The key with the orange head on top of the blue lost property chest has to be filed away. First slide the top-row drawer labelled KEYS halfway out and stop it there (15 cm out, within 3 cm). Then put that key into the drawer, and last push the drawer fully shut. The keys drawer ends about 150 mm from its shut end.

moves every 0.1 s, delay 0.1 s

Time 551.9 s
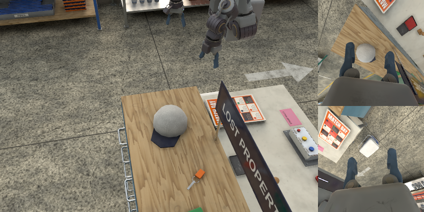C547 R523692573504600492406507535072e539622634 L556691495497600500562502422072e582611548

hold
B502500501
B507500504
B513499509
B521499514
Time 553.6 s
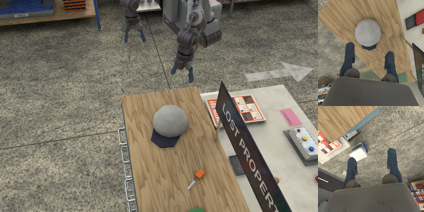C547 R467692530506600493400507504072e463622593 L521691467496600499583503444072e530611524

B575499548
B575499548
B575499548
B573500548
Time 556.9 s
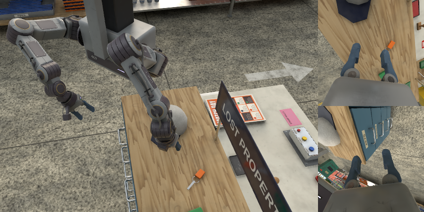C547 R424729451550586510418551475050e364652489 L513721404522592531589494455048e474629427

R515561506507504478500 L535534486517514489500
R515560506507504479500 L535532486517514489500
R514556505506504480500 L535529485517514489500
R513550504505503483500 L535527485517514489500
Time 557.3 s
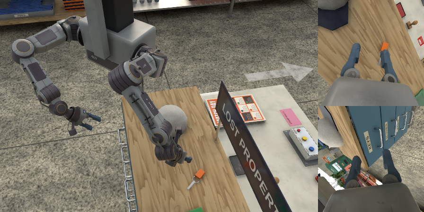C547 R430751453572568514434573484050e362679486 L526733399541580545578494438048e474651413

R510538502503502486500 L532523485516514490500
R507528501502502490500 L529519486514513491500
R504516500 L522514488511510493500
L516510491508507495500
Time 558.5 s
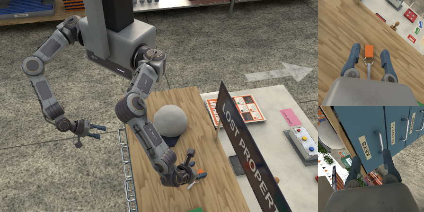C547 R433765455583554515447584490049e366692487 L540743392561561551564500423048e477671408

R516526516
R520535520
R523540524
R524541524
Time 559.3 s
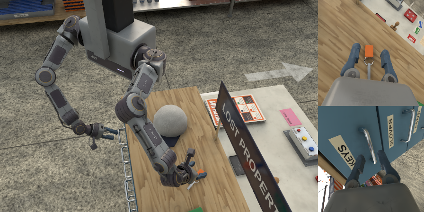C547 R446785466583554515447584490029e374706488 L540743392561561551564500423048e477671408

R519514505
R517512504
R511508502
R506504501
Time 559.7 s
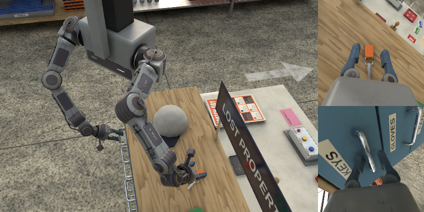C547 R453790468583554515447584490029e381712489 L540743392561560551564500423048e477671408

hold
R500500500500500500471
hold
hold
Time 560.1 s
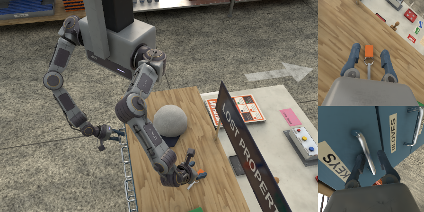C547 R453791468583554515447584490023e381712489 L540743392561561551564500423048e477671408

hold
hold
hold
R499501500
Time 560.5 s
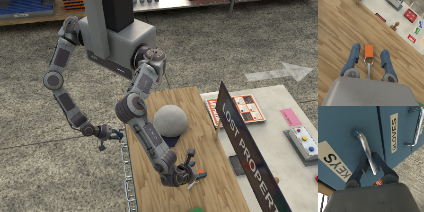C547 R454790468583554515447584490001e381712489 L540743392561560551564500424048e477671408

hold
hold
R490501498
R480501496
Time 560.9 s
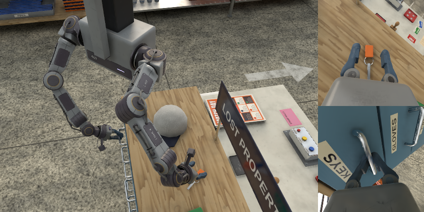C547 R454790468583554515447584490001e381712489 L540743392561560551564500424048e477671408

R466501493
R453501491
R447501489
R446501489 L498500500
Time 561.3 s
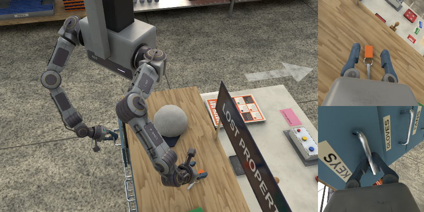C547 R445790466583553515448585489001e378711489 L540743392561560551564500424048e477671408

R445501489
R445501489
R445501489
R447501489
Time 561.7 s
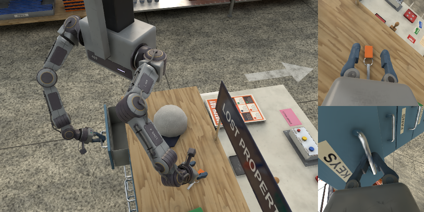C547 R430790463583553516448585489001e374708490 L540742392561560551564500424048e477671408

R454501491
R463501493
R475501495
hold
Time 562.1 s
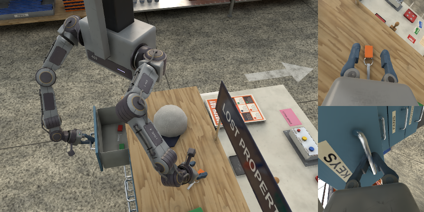C547 R417790461583553516448585489001e373708491 L540742392561560551564500424048e477671408

hold
hold
hold
R494501499500501501526 L502506502
R495501499 L505512504
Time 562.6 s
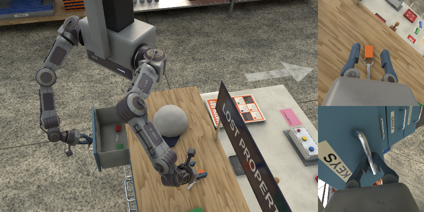C547 R416790460583553516448585489001e373708491 L540743392561560551564500423048e477671408

R496501499 L508518507
R499500500 L509521508
L509520507
R503500501 L507518506
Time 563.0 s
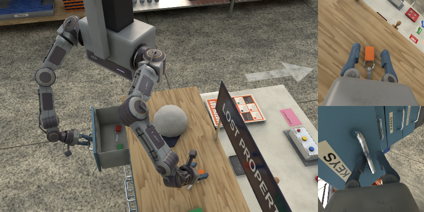C547 R415790460583554515447584490026e372708491 L543748394561560551564500424048e479674407

L503515503
L502512502
L501508501
hold
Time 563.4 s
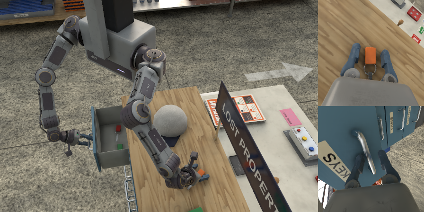C547 R415790460583554515447584490032e372708491 L544753395561560551564500424048e481678407

L500502500
L500501500500500500460
L500501500500500500460
L500501500500500500460
hold
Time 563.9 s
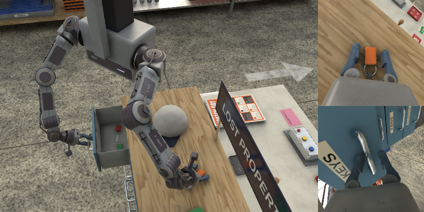C547 R415790460583554515447584490032e372708491 L544754396561560551565500424047e481679407

L500501500500500500490
L500501500500500500463
hold
L500501501
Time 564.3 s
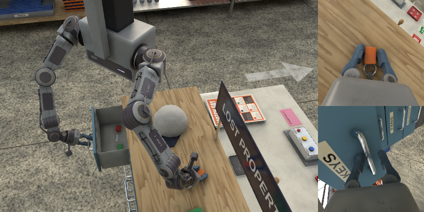C547 R415791460583554515447584490032e372708491 L544754395561560551564500424032e481679407

hold
hold
hold
hold
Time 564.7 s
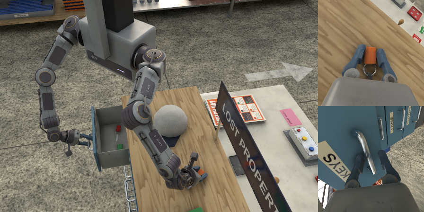C547 R415791460583554515447584490032e372708491 L544754395561560552565500424025e481679407

hold
hold
L500492501
L498483501
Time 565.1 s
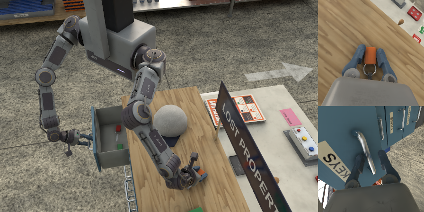C547 R415791460583554515447584490032e372708491 L544754395561560552565500424025e481679407

L490471504500498500500
L479467509500496500500
L463472517500492500500
L449482523500488500500
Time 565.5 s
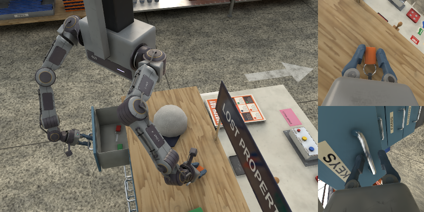C547 R415790460583554515447584490032e372708491 L542746397560561552565500424025e477672408

R500500500 L440490528501486500500
L436495530500485500500
L436497532500484500500
L435499534500484500500
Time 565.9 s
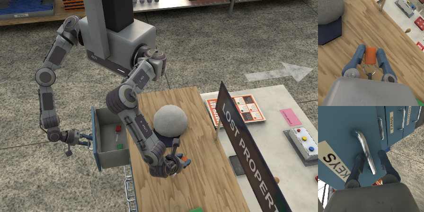C547 R415790460583554515447584490032e372708491 L522742406552561560576499435025e468660413

L436499535499483501500
L436500536499483501500
L437500537498483501500
L438501538498483501500
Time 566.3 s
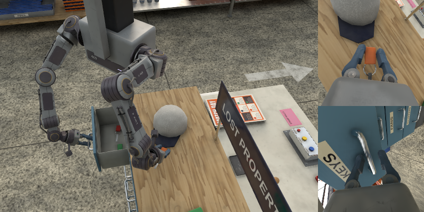C547 R415790460583554515447584490032e372708491 L504741416541562566586498448025e467653415

L439502540498483501500e505482505
L440503541497482501500
L440504542496482501500
L441505543496481501500
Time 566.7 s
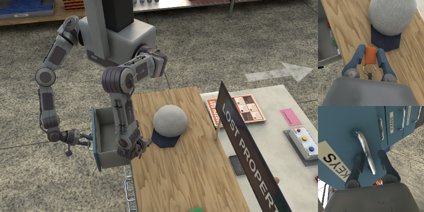C547 R415790460583554515447584490032e372708491 L484742429528565571594498465025e468647417

L443505545495481502500
L445506546495481502500
L446507548494480502500
L448508549493480501500
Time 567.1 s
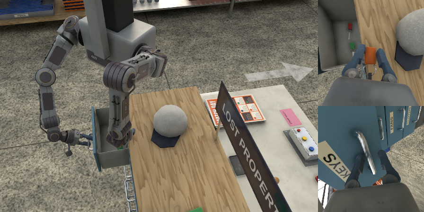C547 R415790460583554515447584490032e372708491 L463744446511569571599497487025e469645418

L450509551492480501500
L452510551492480501500
L457511549492481501500
L463510545493483502500
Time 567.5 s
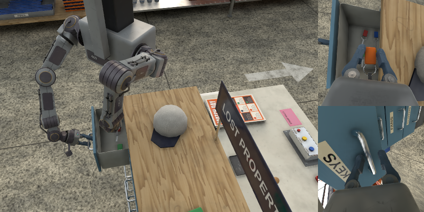C547 R415790460583554515447584490032e372708491 L449747460498575566600497506025e465646419

L472508537494486501500
L480506527495490501500
L488504516
L494502507499497501500
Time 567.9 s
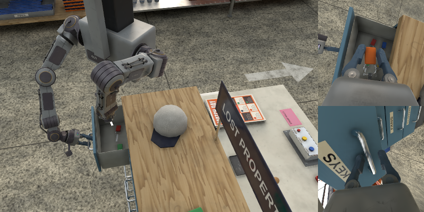C547 R415790460583554515447584490032e372708491 L438751474487580559597499523025e457649424

hold
hold
hold
L500509500
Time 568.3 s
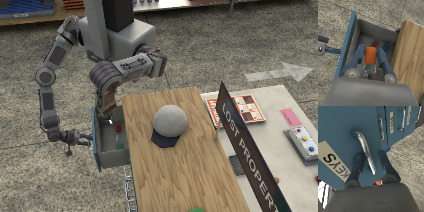C547 R415790460583554515447584490032e372708491 L438751475485580558597500525025e457650424

L499519498
L499534497
L498544495e488541497
L498551494
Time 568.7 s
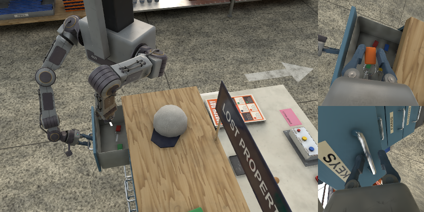C547 R415790460583554515447584490032e372708491 L437758474485580558597500525025e454659422

L498553494
L498554494
L498554494
L498550495
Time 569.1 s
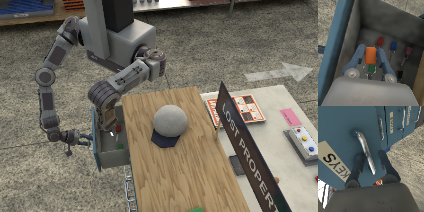C547 R415790460583554515447584490032e372708491 L436773472485580559597500525025e452672422

L498543495
L499534497
L499527498
L499523499
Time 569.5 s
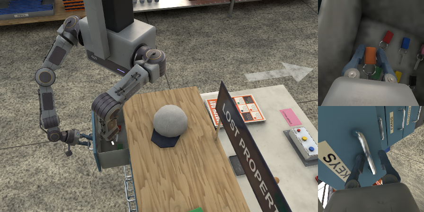C547 R415790460583554515447584490032e372708491 L436788471485580559597500525025e453686423

L499521499
L499519499
L500517499
L500511500
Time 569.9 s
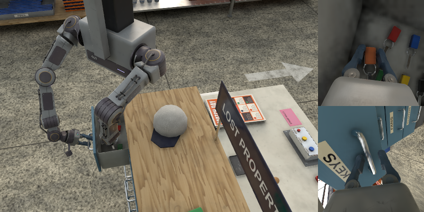C547 R415790460583554515447584490032e372708491 L435796471485580558597500525025e454693425

L500506500500500500510
hold
hold
hold
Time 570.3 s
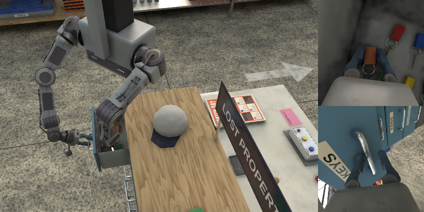C547 R415790460583554515447584490032e372708491 L435799470485580558597500525027e454696425

hold
hold
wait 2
L500492500
L500482500
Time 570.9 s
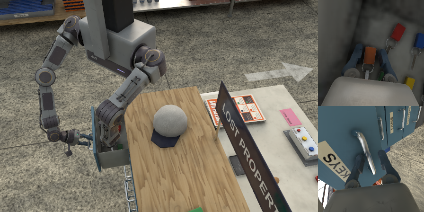C547 R415790460583554515447584490032e372708491 L435799471485580558597500525035e454696425

L501469499
L501460499
L503449498
L504441498
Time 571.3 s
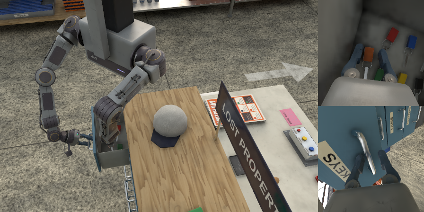C547 R415790460583554515447584490032e372708491 L435791470485580558597500525035e453688423

L504436497
L505434497500500500537
L506433497e510433502
R501500500 L506434498
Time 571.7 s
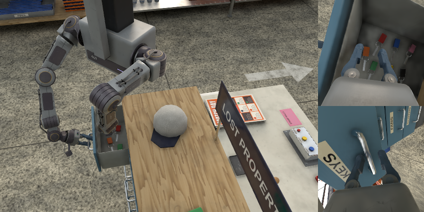C547 R415790460583554515447584490032e372708491 L437771469484580558597501525035e454669420

R507500501 L507439500
R514500503 L508446501
R524500505 L507458502
R534500507 L506469502
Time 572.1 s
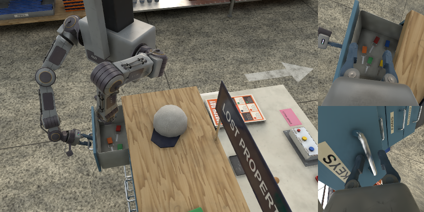C547 R417790460583554515447584490031e372708491 L439750469484581557597501525064e459648423

R548500510 L506482502
R555500512
R558500512
R560500513
